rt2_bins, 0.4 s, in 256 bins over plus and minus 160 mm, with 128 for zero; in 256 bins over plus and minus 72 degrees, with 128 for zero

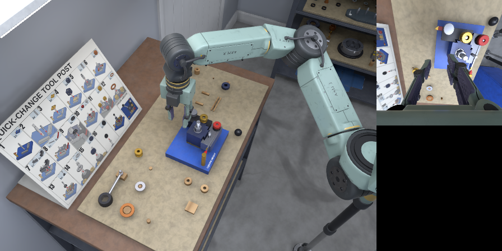R 726 38 147, -1 0 -100, -99 -15 1, 37. Base. Camera 421 551 906, 28 -53 -80, -87 -48 1

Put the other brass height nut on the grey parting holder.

0 168 176 90 129 128 152 176 128 128 128
